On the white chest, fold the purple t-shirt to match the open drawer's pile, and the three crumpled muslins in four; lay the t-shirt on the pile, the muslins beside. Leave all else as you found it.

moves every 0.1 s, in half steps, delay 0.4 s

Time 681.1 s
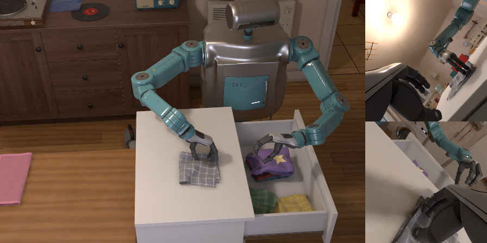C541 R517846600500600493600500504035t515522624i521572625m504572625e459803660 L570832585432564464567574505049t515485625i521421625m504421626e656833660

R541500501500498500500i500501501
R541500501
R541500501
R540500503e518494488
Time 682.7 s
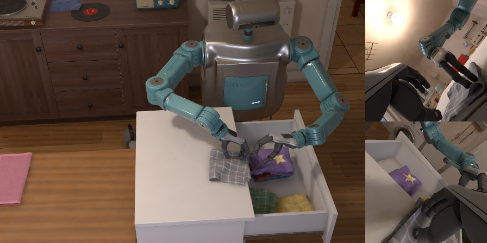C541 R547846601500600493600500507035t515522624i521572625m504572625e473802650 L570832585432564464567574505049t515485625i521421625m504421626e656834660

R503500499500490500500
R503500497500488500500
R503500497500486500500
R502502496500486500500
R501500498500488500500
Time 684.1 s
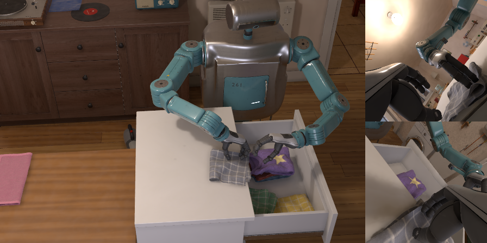C541 R548846600502600493597500522035t515522624i521572626m504572625e478803648 L570832585432564464567574505049t515485625i521421625m504421626e656834660

R471452502495508506500e476464514 L489518500e496504500
R463460503493510506500 L491516500e493506501
R463466505493510506500 L491516500e490508502
R459470504492510508500 L491516500e493508501
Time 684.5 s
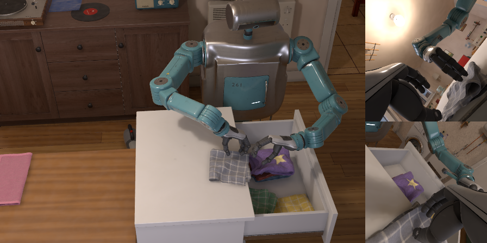C541 R547839600501600492598501521035t515522624i521572626m504572625e478800648 L569834586430562464564576505049t515485625i521421625m504421626e655837661

R456474505494510508500 L491514500e493508501
R452478505494510508500 L494514499e493508501
R449482506495510506500 L494512499e495506502
R456488505496508505500 L496510500e497504503
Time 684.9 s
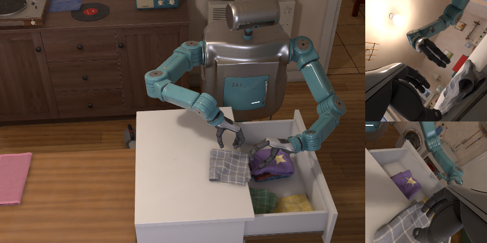C541 R541831601496599488599505515035t515522624i521572626m504572625e472794652 L567838586430562464565576505049t515485625i521421625m504421626e653838661

R466494502496506505500 L497506501e497504501
R481498503 Le499502502
hold
hold
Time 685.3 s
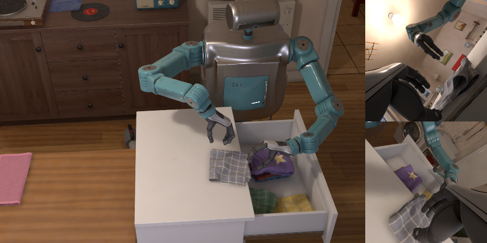C541 R530825602489598484599512507035t515522624i521572626m504572625e465791656 L565841586430561464564576505049t515485625i521421625m504421626e652839661

hold
L497506501
L497510501499502502500
L496514500
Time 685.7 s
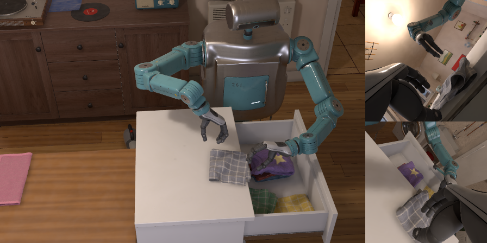C541 R525824602487597482599514504035t515522624i521572626m504572625e462790659 L565842586430562464565576505049t515485625i521421625m504421626e652840661

L493516501500502500500
L490518502
L490516502500504500500
L488514501500504500500
L488510503500504500500
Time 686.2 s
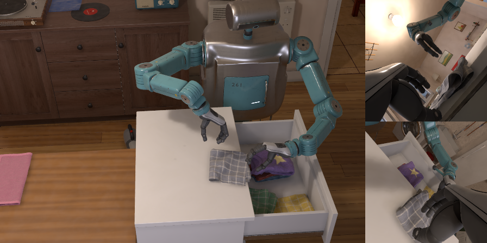C541 R525824602487598482599514504035t515522624i521572626m504572625e462790658 L564843586429561464564577504049t515485625i521421625m504421626e650841661

L486508502500506500500
L483506503500506500500
L481504503500506500500
L481504503500506500500
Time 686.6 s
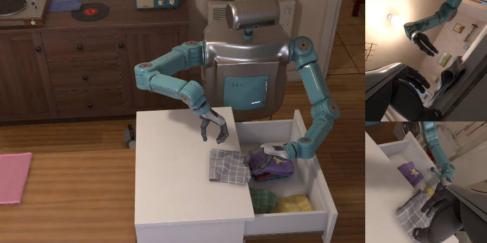C541 R525824602487598482599514504035t515522624i521572626m504572625e462790658 L562847586428561466564577503049t515485625i521421625m504421626e648843661

L479500502
L479498502
L484496502
L490494502
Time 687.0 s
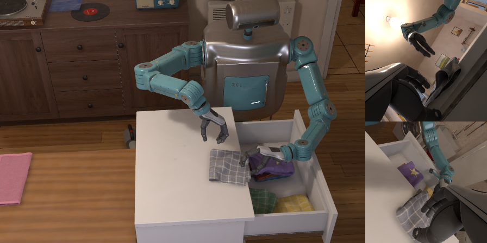C541 R525824602487598482599514504035t515522624i521572626m504572625e462790658 L559848587427561469564577500049t515485625i521421625m504421626e644843660

L496488500
L498482499e510486493
L498480499e510484493
L497480501e507488494
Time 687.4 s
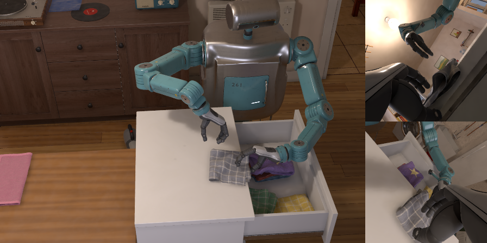C541 R525824602487598482599514504035t515522624i521572626m504572625e462790658 L555848588426561470564577499049t515485625i521421625m504421626e641842659

L495480502e502492496
L493482501
L490484502t500499499
L488486501
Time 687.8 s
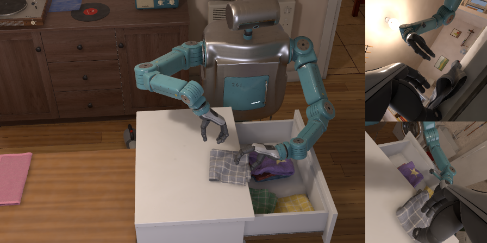C541 R525824602487598482599514504035t515522624i521572626m504572625e462790658 L554845588426561470564577499049t515486625i521421625m504421626e642840658

L488490501
L489490500500500500500t501495500
Lt501493500
Lt502490500
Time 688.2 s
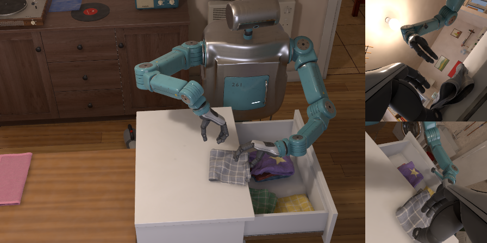C541 R525824602487598482599514504035t515522624i521572626m504572625e463790658 L553841588427561470564577499051t515488625i521421625m504421626e643838658

L495498502t502488500
Lt502487500
Lt502486500
L496498500t502485499
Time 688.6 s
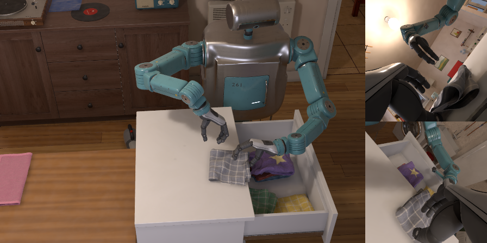C541 R525824602487598482599514504035t515522624i521572626m504572625e463790658 L552840588427562470565576499057t514493624i521421625m504421626e642837657

L499500502t502484499
L504502502t502484499
L510506498t500497500
L514502498t499506501
L509500500t499508501
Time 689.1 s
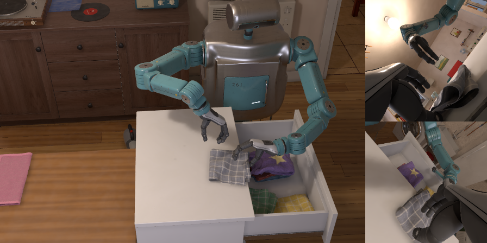C541 R525824602487598482599514504035t515522624i521572626m504572625e463790658 L552840588427562470565576499055t515491624i521421625m504421626e642837657

L502496501t499506500
L500492500
L497490501
L491494500
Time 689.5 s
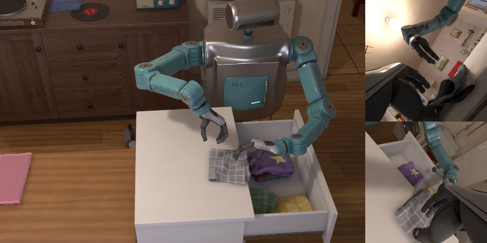C541 R525824602487598482599514504035t515522624i521572626m504572625e462790658 L553840588427561470564577499042t516478624i521421625m504421626e643838657

L487496501
L488498501
L493500501
hold
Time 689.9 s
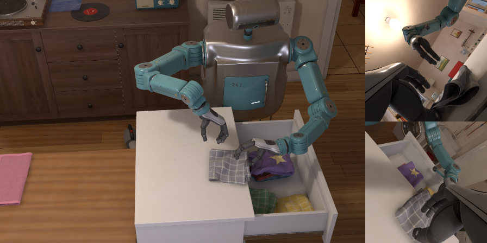C541 R525824602487598482599514504035t515522624i521572626m504572625e462790658 L554839588427561470564577499050t515486624i521421625m504421626e644838657

L498500499
hold
hold
hold
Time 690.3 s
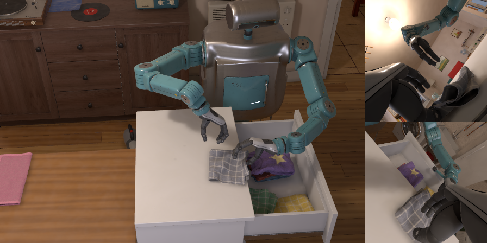C541 R525824602487598482599514504035t515522624i521572626m504572625e462790658 L551838588427561470564577499050t515486624i521421625m504421626e642837657

L500502500t500496500i500503500m500504500
L500504500t500494500i500505500m500505500
L500504500m500505500
L500504500t500496500i500505500m500505500
L498504499t500496500i500505500m500505500
L498504499i500505500m500505500
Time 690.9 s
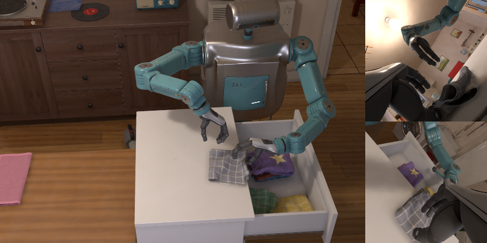C541 R525824602487598482599514504035t515522624i521572626m504572625e462790658 L551839588427561470564577499047t515484624i521422625m504423626e642837657

L500504500t500496500i500505500m500505500
L500506500t500496500i500505500m500505500
L503506499t500496500i500505500m500506500
Lt500496500i500505500m500506500
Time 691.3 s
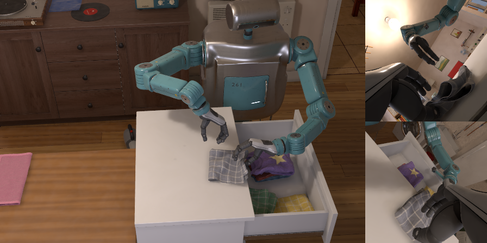C541 R525824602487598482599514504035t515522624i521572626m504572625e462790658 L551839588427561470564577499035t515479624i521429625m504429626e642838657

L504504500t500496500i500505500m500506500
Lt500496500i500505500m500506500
L504504502t500495500i500505500m500506500
L502504501t500495500i500505500m500506500
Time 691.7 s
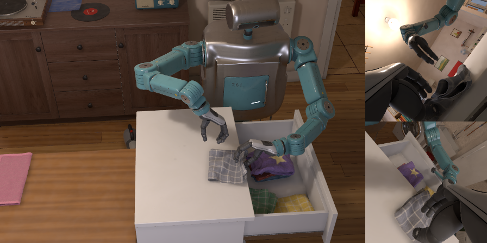C541 R525824602487598482599514504035t515522624i521572626m504572625e462790658 L551840588427561470564577499024t515475624i521435625m504436626e641838657

L504506500t500495500i500505500m500506500
Lt500495500i500505500m500506500
L504504500t500495500i500506500m500506500
L503504499t500495500i500506500m500506500
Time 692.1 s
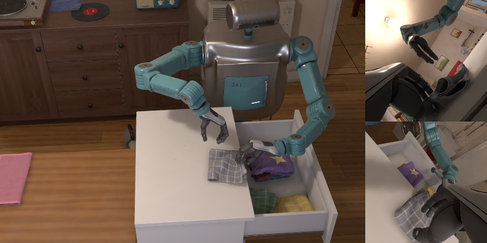C541 R525824602487598482599514504035t515522624i521572626m504572625e462790658 L552841588427561470564577499013t515470624i521441625m504443626e642839658

Lt500495500i500506499m500504499
L500500500t500493499i500506498
Lt500495499i499504499
Lt500491497i499506498m500505498
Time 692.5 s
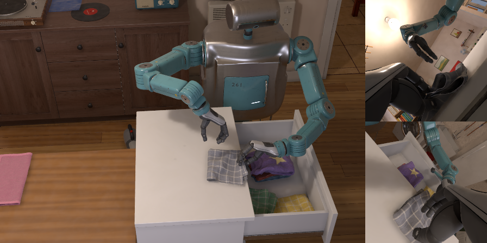C541 R525824602487598482599514504035t515522624i521572626m504572625e462790658 L553842588427561470564577499001t516465625i522447626m504450626e642839658

Lt501487496i498509497m501506497
hold
Lt501486496
hold
hold
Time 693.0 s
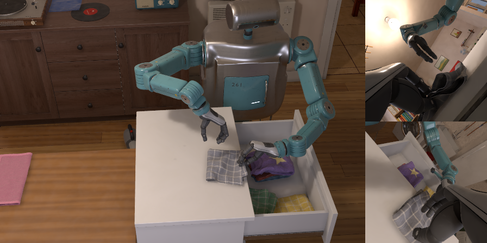C541 R525824602487598482599514504035t515522624i521572626m504572625e462790658 L553842588427561470564577499000t515465626i522449626m504451627e642839658

R496498500500502500500 L500494500501500498500
R489496504501504498500 L498486499500500496500
R482492505499506497500 L496476500499500493500
R477492507500508496500 L496470500500500491500
R476490509500508496500 L496466498500500491500
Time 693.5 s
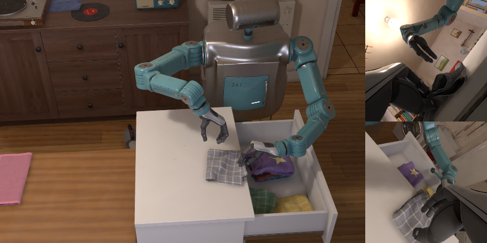C541 R525824602487598482599514504035t515522624i521572626m504572625e462790658 L553842588427561470564577499000t515465625i521450626m505451626e642839658

R478492510502506496500 L496466498500500491500e509460484
R479492508500506496500 L495466498500500489500
R479492508500508496500 L495464498500498485500
R481492509499510497500 L495466498501498483500
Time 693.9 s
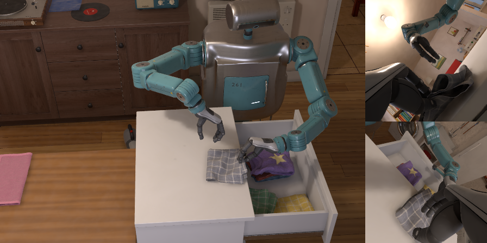C541 R521823604488598483599512499035t515522624i521572626m504572625e459790661 L552837588430565470568573499000t515465625i521450626m505451626e643835656

R481492509499508497500 L496464498500498485500
R483494510500508496500 L497466497500498485500
R483494510502508496500 L497466497499500482500
R484494511502508496500 L497466497499500482500
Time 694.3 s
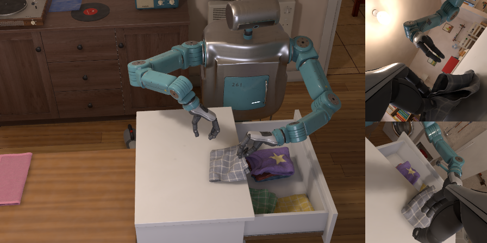C541 R517821606490598483599509494035t515522624i521572626m504572625e455791665 L551830587437571470575566499000t515465625i521450626m505451626e645826653

R485494509500508496500 L498466495501498483500
R485496509500506496500 L502468495501498483500
R485496509499506497500 L504468495499498482500
R487498510499506497500 L510470493499496482500
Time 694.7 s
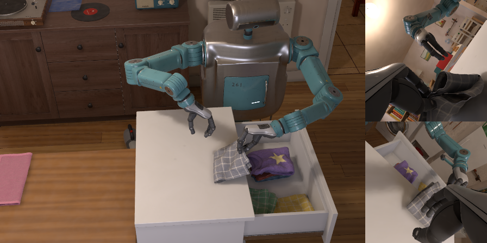C541 R514820607492598483599507488035t515522624i521572626m504572625e452791668 L551824587445577469581558500000t515465625i521450626m505451626e644816650

R488496508499506497500 L513470495499496482500
R488498508500506496500 L516470494502498481500
R488498508500506496500 L516472494501498483500
R490498507 L514478493500498485500
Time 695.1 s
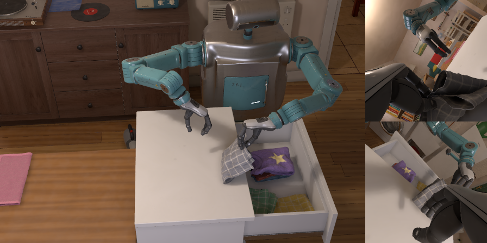C541 R511819609493598484599504484035t515522624i521572626m504572625e449792672 L552817586455584469588548501000t515465625i521450626m505451626e642806648

R493498506499504497500 L513484495500498489500e493470501
L507490499501500494500
hold
hold
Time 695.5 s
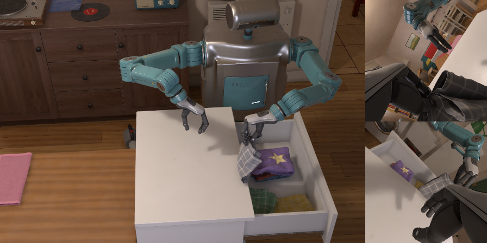C541 R508818611495598483598501479035t515522624i521572626m504572625e446793675 L555812584467589468593536503000t515465625i521450626m505451626e639798648

hold
hold
hold
hold
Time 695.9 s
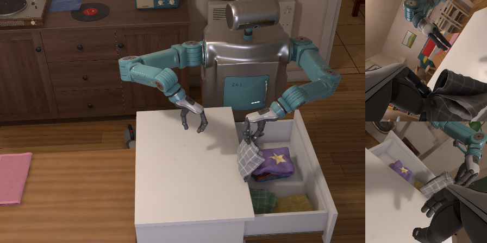C541 R507818612496598483597500477035t515522624i521572626m504572625e445793676 L557809584472591468595531504000t515465625i521450626m505451626e638793648

hold
hold
hold
hold
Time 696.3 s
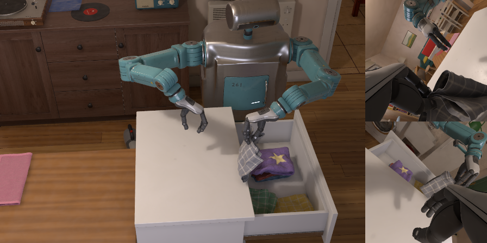C541 R507818612496598483597500477035t515522624i521572626m504572625e445793676 L557809584472591468595531504000t515465625i521450626m505451626e638793648

hold
hold
hold
hold
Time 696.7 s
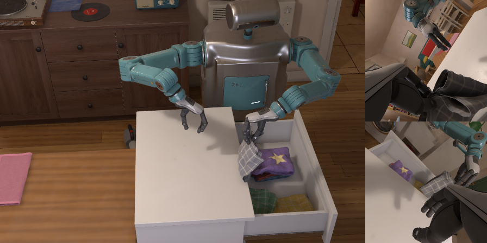C541 R507818612496598483597500477035t515522624i521572626m504572625e445793676 L557809584472591468595531504000t515465625i521450626m505451626e638793648

hold
hold
hold
hold
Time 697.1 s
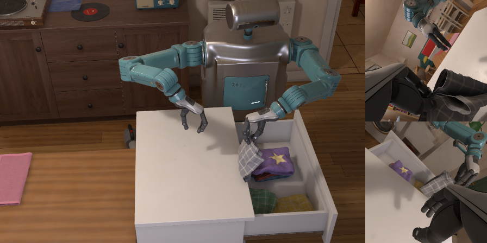C541 R507818612496598483597500477035t515522624i521572626m504572625e445793676 L557809584472591468595531504000t515465625i521450626m505451626e638793648

hold
hold
hold
L503500499
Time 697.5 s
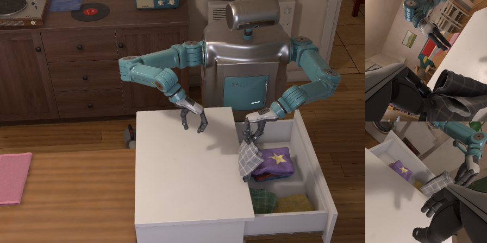C541 R507818612496598483597500477035t515522624i521572626m504572625e445793676 L557809584472591468595531504000t515465625i521450626m505451626e638793648

L511500494
L525502489499498497500
L538504484500498496500
L547506479498498495500
L551508479498498495500
L548510480499498493500
L545514483499498493500
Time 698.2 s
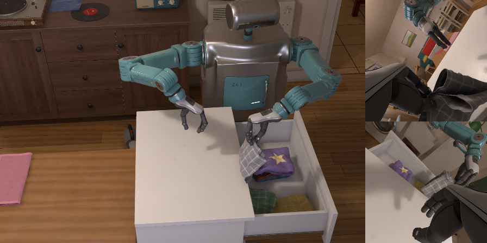C541 R507818612496598483597500477035t515522624i521572626m504572625e445793676 L561810582473591468595530504000t515465625i521450626m505451626e639794649

L540516483499498493500
L540524483499500493500
L540530483500500496500
L540540483500500496500
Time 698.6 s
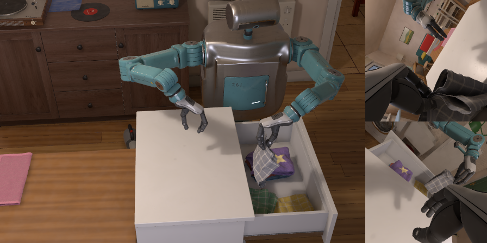C541 R507818612496598483597500477035t515522624i521572626m504572625e445793676 L571812578477591467597526505000t515465625i521450626m505451626e642794649

L535546485499500493500e511512500
L529550489
L522550490498498495500
L514550493500500496500
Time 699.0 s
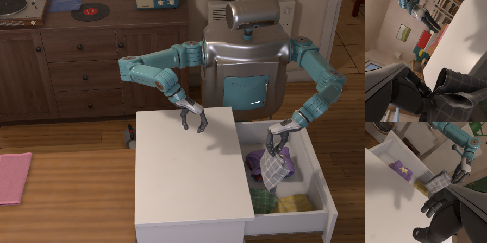C541 R507818612496598483597500477035t515522624i521572626m504572625e445793676 L580817574481592466597522505000t515465625i521450626m505451626e644796649

L509548495500500496500
L505552498
L505552498500500496500
L503554497
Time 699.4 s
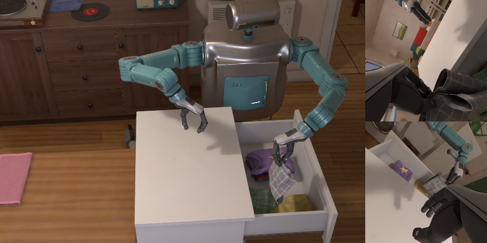C541 R507818612496598483597500477035t515522624i521572626m504572625e445793676 L585827572485592465598518505000t515465625i521450626m505451626e646800649

L501554498
L500546500501500498500
L500534500e501508503
L500518500
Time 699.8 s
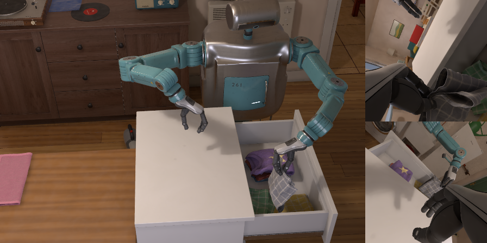C541 R507818612496598483597500477035t515522624i521572626m504572625e445793676 L587838571488593465599515505000t515465625i521450626m505451626e647805649

hold
hold
hold
hold
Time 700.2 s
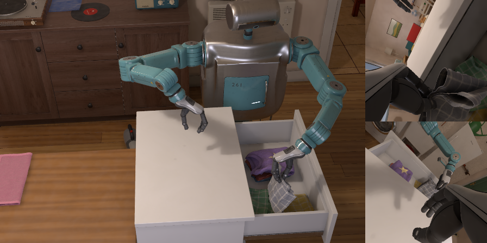C541 R507818612496598483597500477035t515522624i521572626m504572625e445793676 L587847571488593465599514505000t515465625i521450626m505451626e646810650

hold
hold
hold
hold
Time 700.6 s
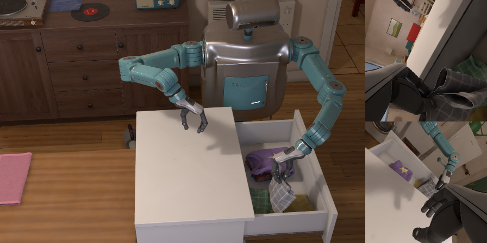C541 R507818612496598483597500477035t515522624i521572626m504572625e445793676 L587847571488593465599514505000t515465625i521450626m505451626e647809650

hold
hold
hold
hold
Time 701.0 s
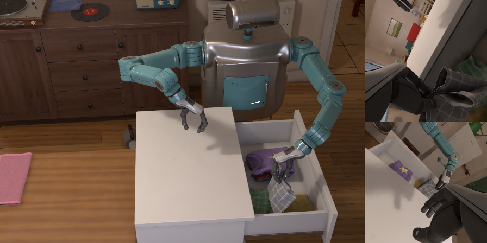C541 R507818612496598483597500477035t515522624i521572626m504572625e445793676 L587847571488593465599514505000t515465625i521450626m505451626e646809650

hold
L494502499
L485504500
L478508499
L474512499
L476516500
L478518499
L487522499
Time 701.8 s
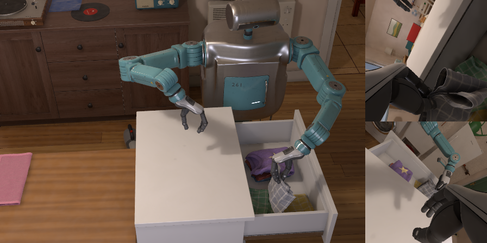C541 R507818612496598483597500477035t515522624i521572626m504572625e445793676 L586848571488593465599514505000t515465625i521450626m505451626e646810649

L496526500499500497500
L504524500500500496500
L513520501500498496500
L522514501500498496500
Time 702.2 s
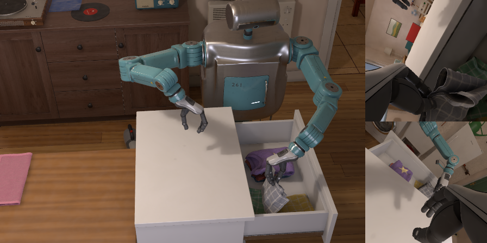C541 R507818612496598483597500477035t515522624i521572626m504572625e445793676 L581851571489593465599514505000t515465625i521450626m505451626e642811649

L528510501501498494500
L530506500501498494500
L530504500501498494500
L530508502501498494500
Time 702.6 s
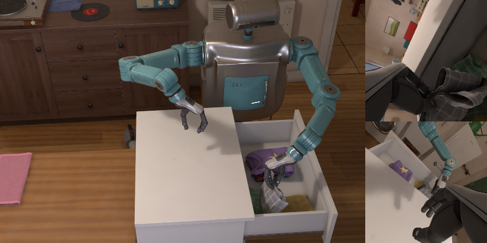C541 R507818612496598483597500477035t515522624i521572626m504572625e445793676 L581855571490593465599512505000t515465625i521450626m505451626e642813649

L528510501501500494500
L526512501499500493500
L526512501500498491500
L525514502500498491500
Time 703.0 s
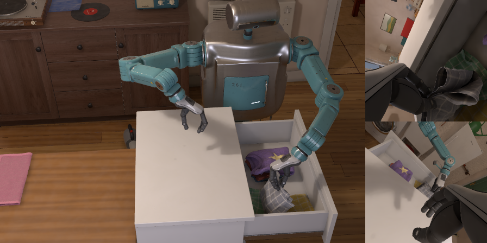C541 R507818612496598483597500477035t515522624i521572626m504572625e445793676 L587857571495594465599508507000t515465625i521450626m505451626e645813650

L525514502500498491500
L526516501500498491500
L524518500500500491500
L522518501501500492500e505496502
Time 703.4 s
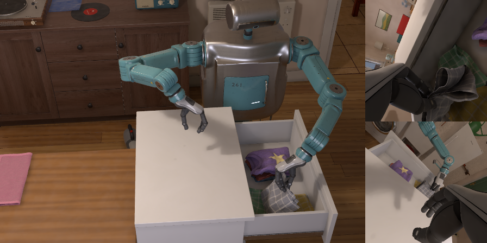C541 R507818612496598483597500477035t515522624i521572626m504572625e445793676 L593860571501594465600502508000t515465625i521450626m505451626e648813651

L522518501501498492500
L520518500500498491500
L519522502500498491500
L519522502501498492500
